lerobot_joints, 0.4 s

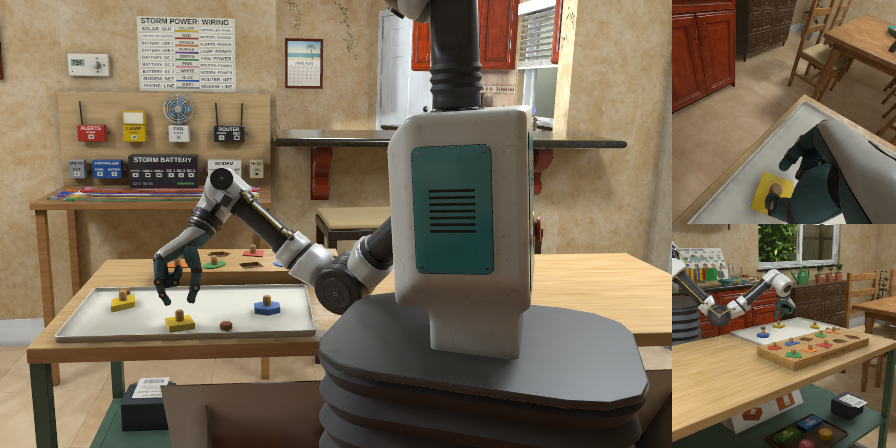R joints 40 13 94 53 -104 -13, 549 -177 63, -24 29 -93, 77 63 0, 16, tips 15 25 125, 15 69 125, 7 44 74, -10 40 66, -22 40 59. Torso joints 283. Base. Camera -95 855 461, 30 -93 -21, -95 -31 2
{"j1.pos": 39.8, "j2.pos": 13.3, "j3.pos": 93.8, "j4.pos": 52.5, "j5.pos": -103.7, "j6.pos": -12.8, "grip.pos": 17, "thumb_x.pos": 15.0, "thumb_y.pos": 25.0, "thumb_z.pos": 124.6, "index_x.pos": 14.9, "index_y.pos": 68.5, "index_z.pos": 125.3, "middle_x.pos": 6.6, "middle_y.pos": 43.7, "middle_z.pos": 74.4, "ring_x.pos": -10.0, "ring_y.pos": 40.1, "ring_z.pos": 66.1, "little_x.pos": -21.6, "little_y.pos": 39.6, "little_z.pos": 59.2, "t1.pos": 283.1, "forward.pos": 0.0, "left.pos": 0.0, "turn_left.pos": 0.0}

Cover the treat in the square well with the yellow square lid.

{"j1.pos": 39.9, "j2.pos": 13.4, "j3.pos": 93.5, "j4.pos": 52.6, "j5.pos": -103.6, "j6.pos": -13.0, "grip.pos": 16, "thumb_x.pos": 14.9, "thumb_y.pos": 25.2, "thumb_z.pos": 124.6, "index_x.pos": 15.0, "index_y.pos": 68.7, "index_z.pos": 125.7, "middle_x.pos": 6.6, "middle_y.pos": 43.8, "middle_z.pos": 74.6, "ring_x.pos": -10.1, "ring_y.pos": 40.3, "ring_z.pos": 65.6, "little_x.pos": -21.5, "little_y.pos": 39.7, "little_z.pos": 58.5, "t1.pos": 283.1, "forward.pos": 0.0, "left.pos": 0.0, "turn_left.pos": 0.0}
